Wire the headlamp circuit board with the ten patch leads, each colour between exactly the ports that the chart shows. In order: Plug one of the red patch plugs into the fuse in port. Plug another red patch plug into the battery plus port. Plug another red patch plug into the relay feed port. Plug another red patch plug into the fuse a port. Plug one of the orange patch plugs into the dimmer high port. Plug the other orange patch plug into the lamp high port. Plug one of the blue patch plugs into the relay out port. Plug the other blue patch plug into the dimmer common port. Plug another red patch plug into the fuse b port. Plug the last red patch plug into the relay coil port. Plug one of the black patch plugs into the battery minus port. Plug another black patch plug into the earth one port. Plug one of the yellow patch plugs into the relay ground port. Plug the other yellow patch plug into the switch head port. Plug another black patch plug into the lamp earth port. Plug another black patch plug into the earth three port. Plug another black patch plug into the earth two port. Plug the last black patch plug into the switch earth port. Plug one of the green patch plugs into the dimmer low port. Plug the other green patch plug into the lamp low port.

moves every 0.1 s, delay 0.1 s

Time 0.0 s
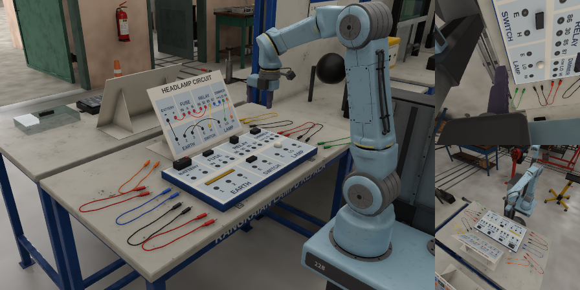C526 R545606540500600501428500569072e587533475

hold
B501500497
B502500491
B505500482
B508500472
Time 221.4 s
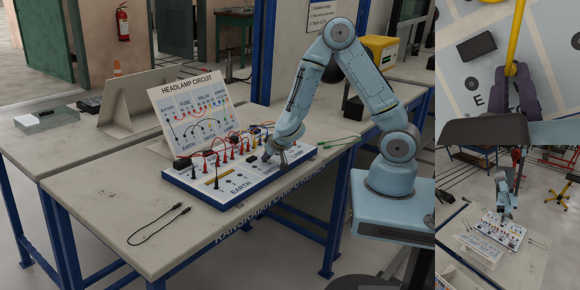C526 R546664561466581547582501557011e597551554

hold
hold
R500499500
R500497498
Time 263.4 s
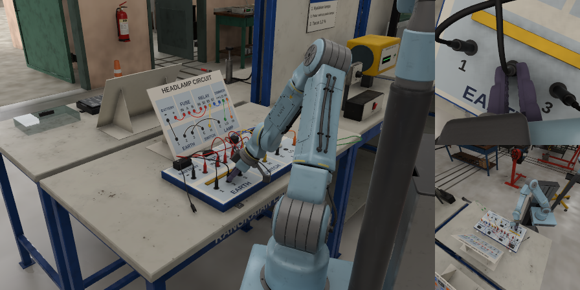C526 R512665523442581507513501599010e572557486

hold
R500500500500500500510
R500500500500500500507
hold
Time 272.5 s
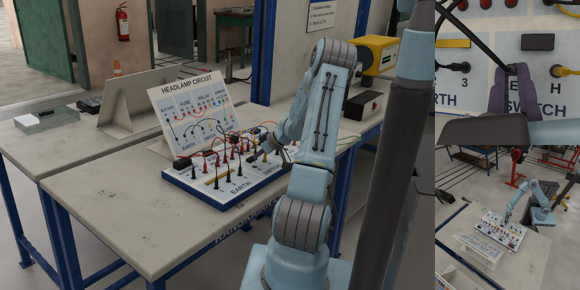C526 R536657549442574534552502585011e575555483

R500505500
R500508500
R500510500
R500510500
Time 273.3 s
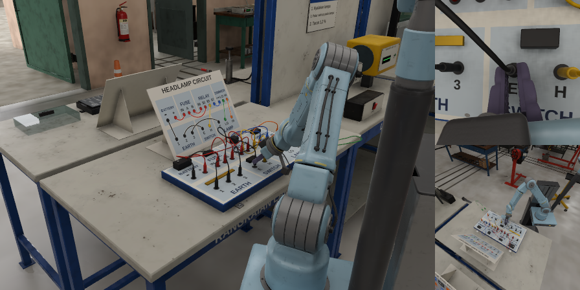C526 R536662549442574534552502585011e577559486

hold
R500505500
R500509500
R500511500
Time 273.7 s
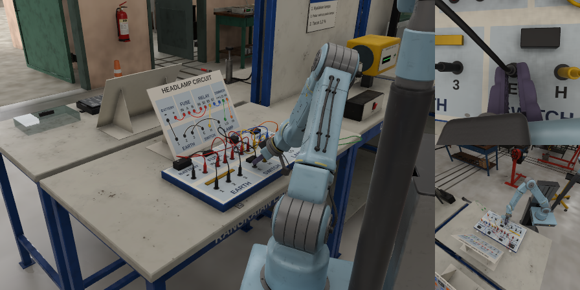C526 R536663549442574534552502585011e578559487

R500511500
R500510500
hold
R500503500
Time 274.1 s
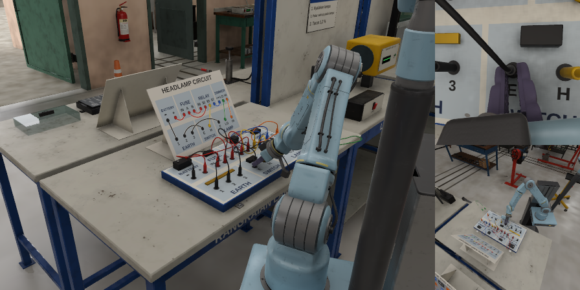C526 R536665549441573535552501585011e579561488

R500501500
R500500500
hold
hold
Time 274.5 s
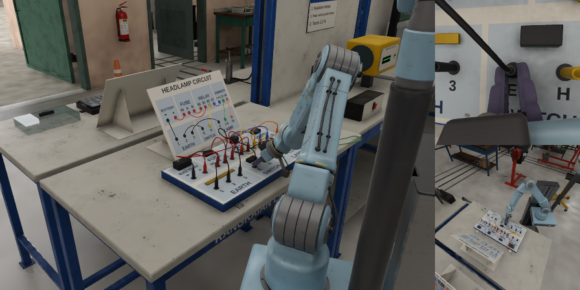C526 R536665549442574534552502585011e579561488

R501500500500500500510
R501500500500500500507
hold
hold
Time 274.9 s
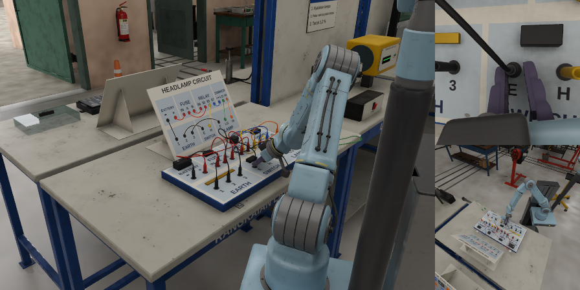C526 R536665549442574534552502585018e579560488

R501499499
R502497497
R505489495
R510477493
R516463492500504500500
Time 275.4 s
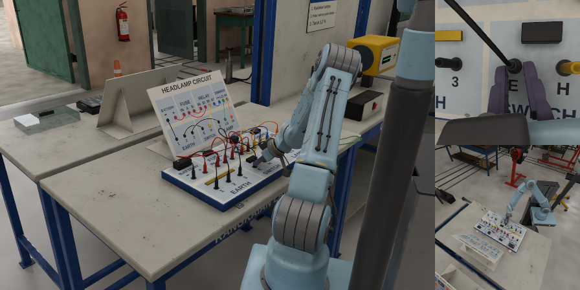C526 R537663548442574534552502585018e578559486

R523452491500510499500
R525448492499516499500
R527449494498524499500
R525456496498527498500
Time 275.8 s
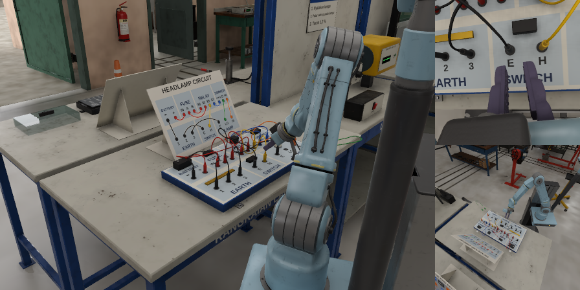C526 R546643544448574542564501577018e572545469

R520467499498525498500
R517475501497522498505
R514481501496519498500
R511484501497517498500
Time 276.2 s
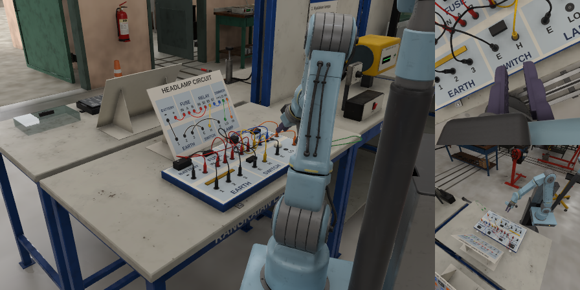C526 R556627543469577555588502547018e561536454

R510486502497516499500
R509488502497515499500
R509490502497515499500
R508491501496514499500
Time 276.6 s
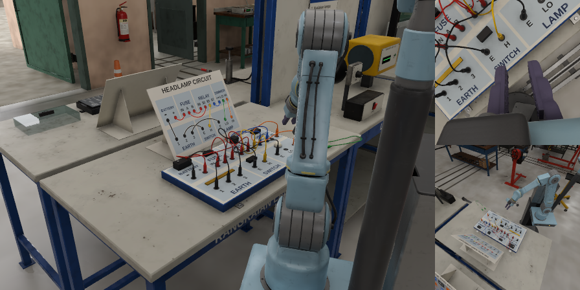C526 R561621544484580558597502524023e556534449

R508491502495514499500
R508492502495515499500
R508493502495516500500
R509493503493518501500
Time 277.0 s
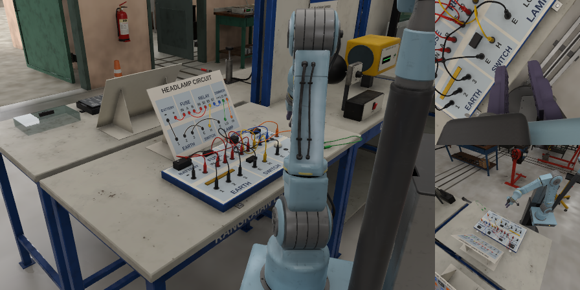C526 R564617544498584554600501503023e551534448

R510492504491520501500
R511493505489522502500
R511495505487524504500e492508522
R511497507485525506500e495511528
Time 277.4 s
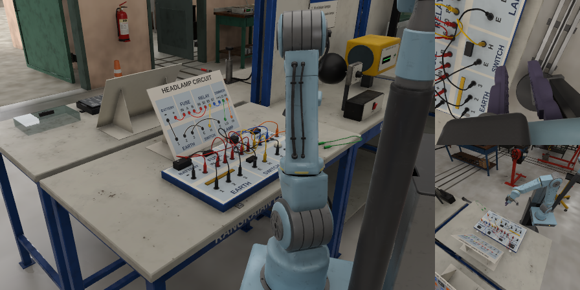C526 R569613545510590541596502472023e546535453

R510499507484524508500
R509502508483523510500
R507504509483521512500
R506507510484518515500
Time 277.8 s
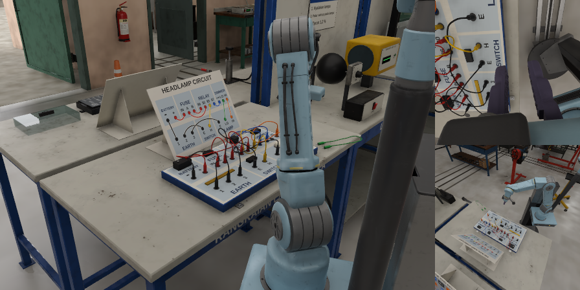C526 R573612548510598515579501439023e544541467

R505509510484517517500
R504511511484515519500
R502512512485513521500
R502514513485511523500
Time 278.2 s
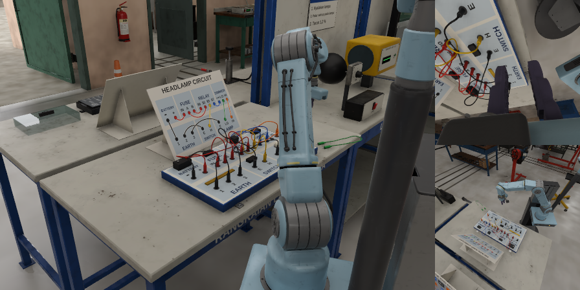C526 R575615553487599491560500420023e551552484

R501516513486509524500
R501519514486508525500
R501522515486506526500
R501524515488504525500
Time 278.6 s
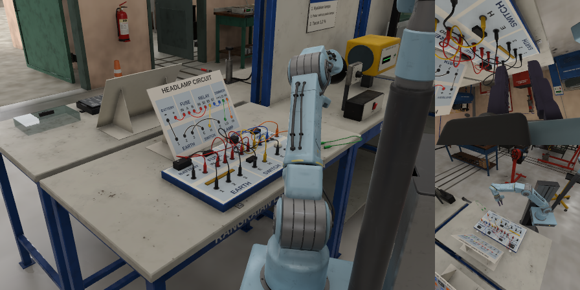C526 R575622559452584474547500412023e566569500

R501526515490503523500
R501525513493502517500e533549514
R502523511e522535508
R501515506500500502500e510518504
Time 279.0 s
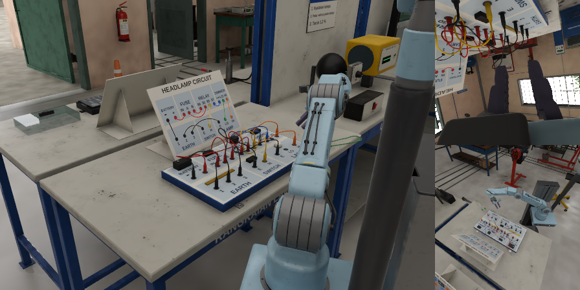C526 R576633566428560466542499409023e583592509

R500508503e503509502
hold
hold
hold
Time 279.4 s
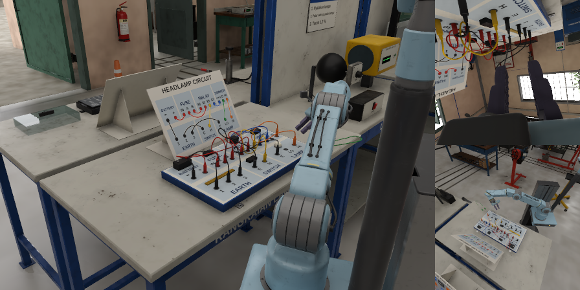C526 R576637568427559466542500409023e585598510

B498497500
B495491500
B490481500
B485471501
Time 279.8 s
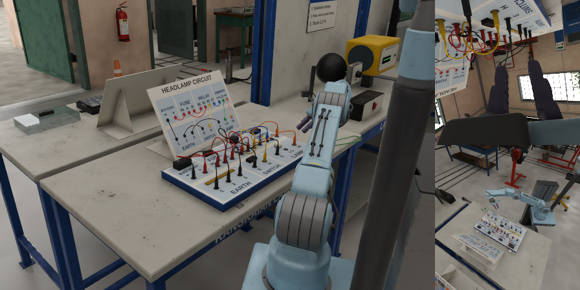C526 R578637570427559466542500409023e587598511

B480462501
B476455501
B473449501
B471446501
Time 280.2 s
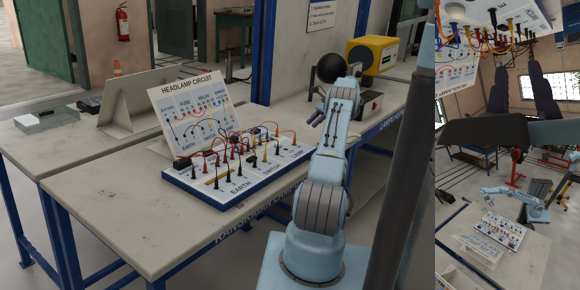C526 R592637584427559465543500410023e599598524

B470443501
B469442501
B470445501
B472446502
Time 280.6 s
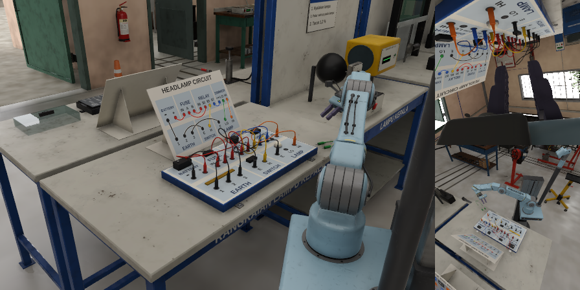C526 R611637604427559465543500410023e618598544

B475451501
B477458501
B481467501
B486475501
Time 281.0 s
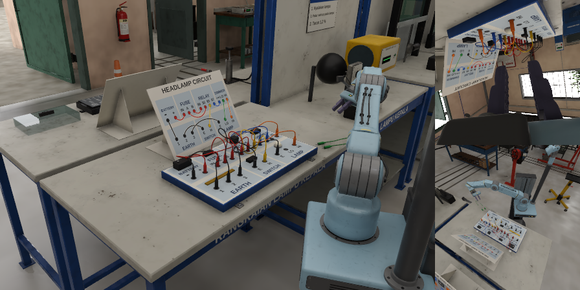C526 R627637621427559465543500410023e635598562

B492484500
B497494500
hold
hold
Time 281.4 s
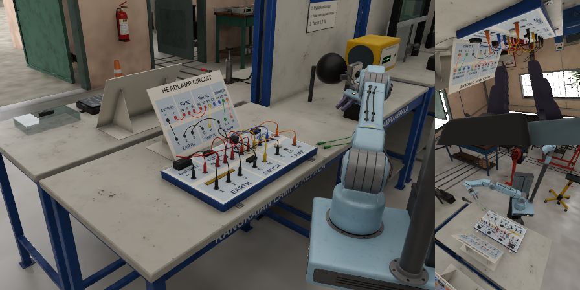C526 R631637626427559465544500410023e641598568

hold
hold
hold
R498503499
R495507498
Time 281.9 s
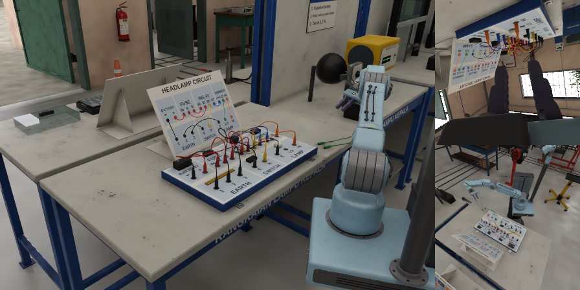C526 R631637626427559465543500410023e640598568

R492516496
R490525494
R489530494
R489532494
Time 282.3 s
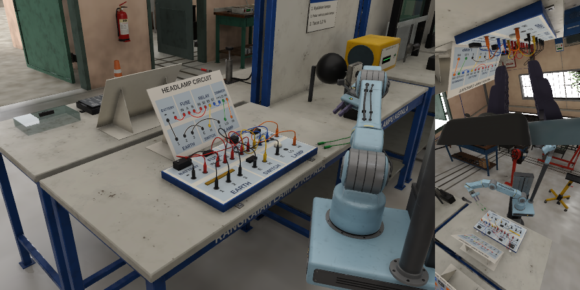C526 R628644624427559465544500410023e637595569

R490533494
R490531494
R492528495
R494522497
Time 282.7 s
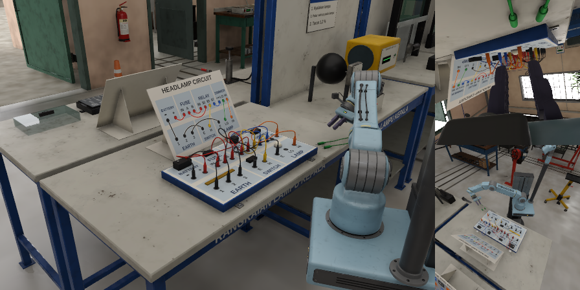C526 R623658622427559465544500410023e633597570

R497515498
R498510499
R500505500
R500502500
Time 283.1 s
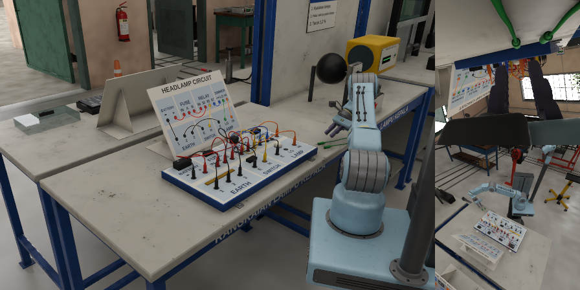C526 R621666621427559465544500410023e632599572

hold
hold
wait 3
R499499499
hold
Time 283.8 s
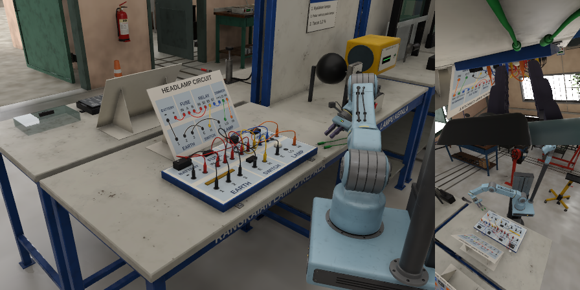C526 R621666621427559465544500410023e632599572

hold
hold
R494503496500501500500
R487506492
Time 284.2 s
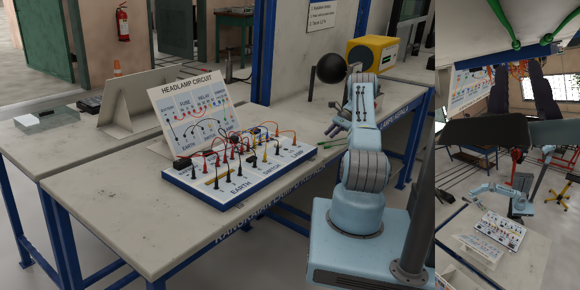C526 R621666620427559465544500410023e632599572

R483507490
R485508491
R490510493
R493511496
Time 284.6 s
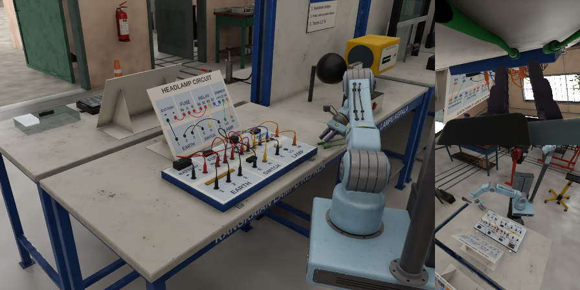C526 R614670616427559465543500410023e627595571

R496510498
R499507499
hold
hold
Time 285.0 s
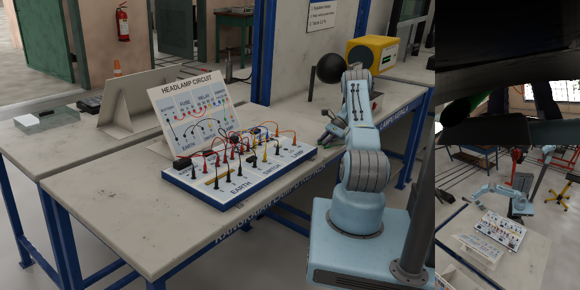C526 R613673615427559465543500410023e626596572

R500502500500500500478
hold
hold
hold
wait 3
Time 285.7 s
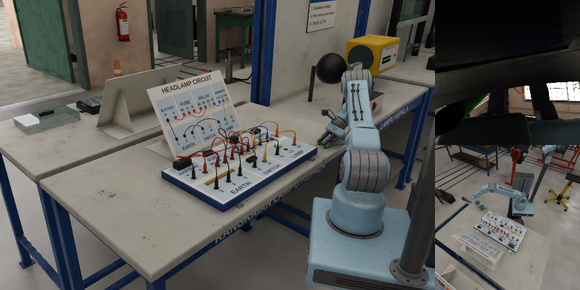C526 R613673615427558465543500410016e626596572

hold
hold
hold
R498493500501498500500
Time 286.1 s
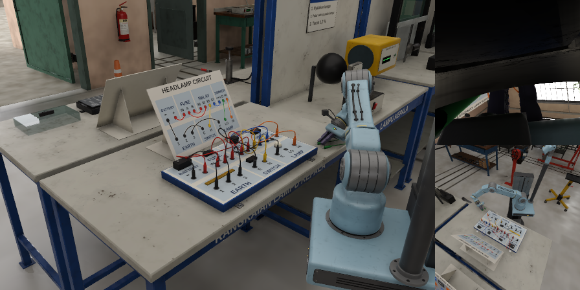C526 R613673615427558465543500410011e626596572

R495484499501494499500
R492479497501484499500
R490481496501476498500
R488483495502472497500
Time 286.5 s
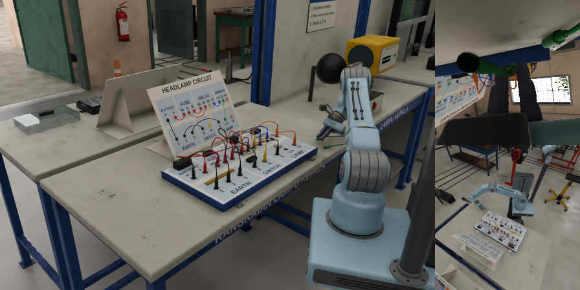C526 R611666614434560454557500418011e625594571

R486484494503471497500
R485487495505471497500
R483488496506471497500
R481489496508472496500
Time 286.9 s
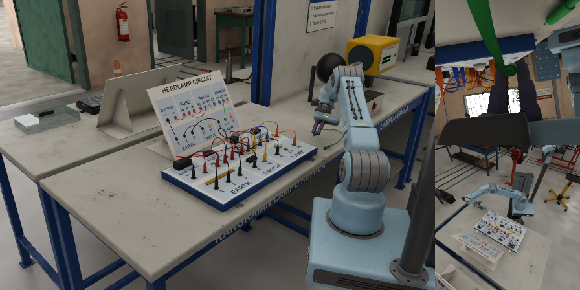C526 R605660612462566435587501450011e617593572

R481490496510472496500
R480491497512474497500
R478493498515475498500
R477494498517477499500
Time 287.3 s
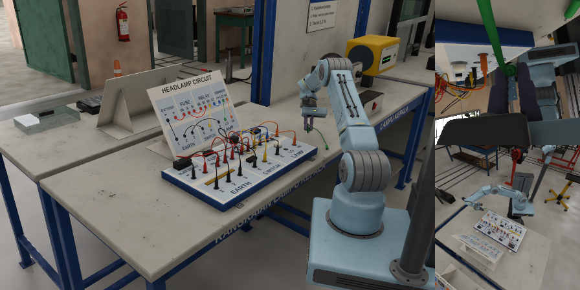C526 R596656611493578437599500489011e605585569

R475494499518477501500
R475495500519480502500
R476496500520482504500
R476496500521485506500
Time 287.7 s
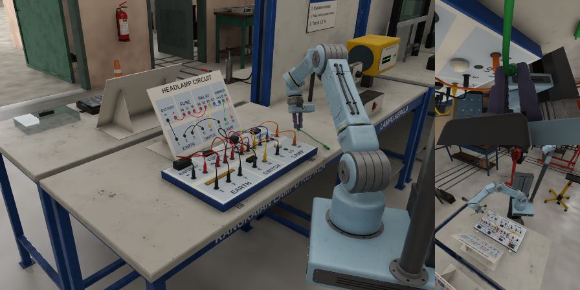C526 R585654610509592462597501523011e596572561

R477497501521487507500
R478498501520489508500
R478498501520490509500
R480499502520492510500
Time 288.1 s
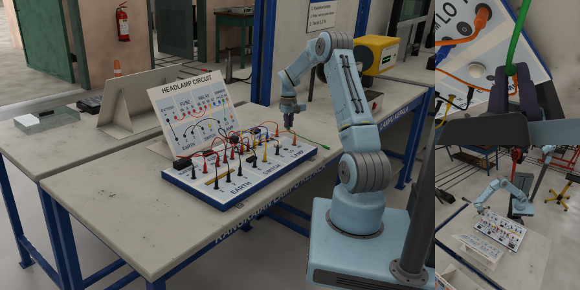C526 R575653610502600493590501543011e595560550

R481500502519494510500
R483500501519495511500
R484500501518495511500
R486501502517496511500
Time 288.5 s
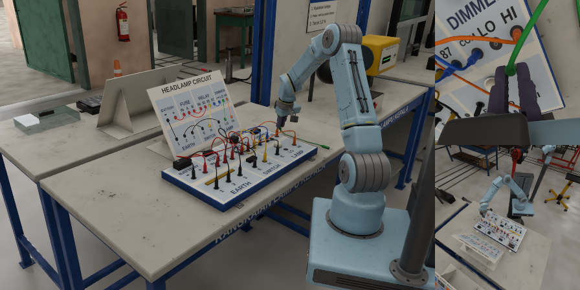C526 R567653611486597521585501552011e598553543

R487503502517498511500
R489504502516499510500
R491505501514499509500
R494507501508499506500
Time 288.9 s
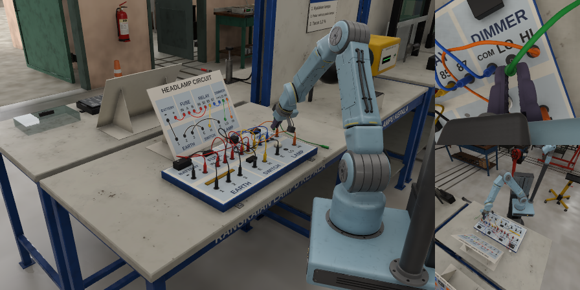C526 R561654611471586542583501556011e603551541

R497508500503500503500
R499506500501500501500
R500502500
hold
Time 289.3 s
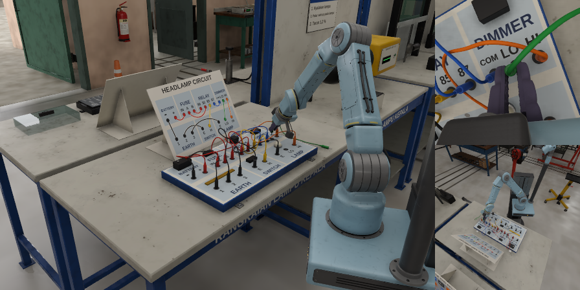C526 R560657611467582547583502556011e605553544

hold
R501502501
R502505501
R502509501
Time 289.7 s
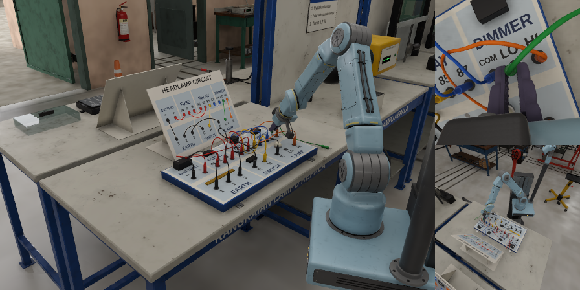C526 R560658611467582547583501556011e605554544

R501511500
R500510500
R500508500
R500505499
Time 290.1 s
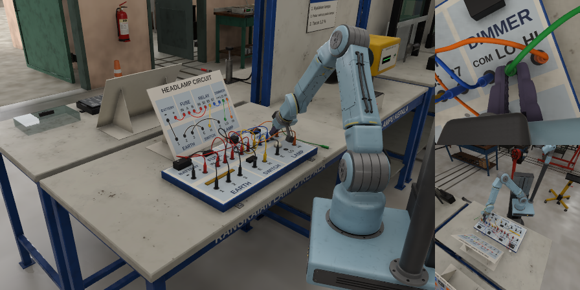C526 R560661612467582547582501557011e605556547

hold
hold
R500506500
R500510500
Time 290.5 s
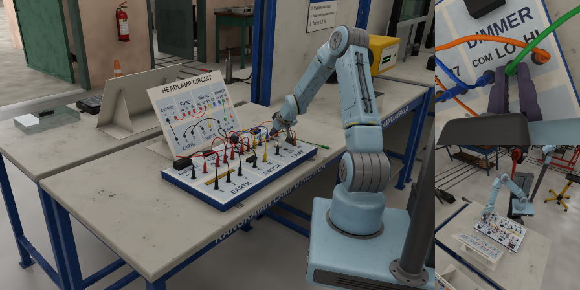C526 R560662611466582547582501557011e605556547

R500511501
R501511500
R501511500
hold
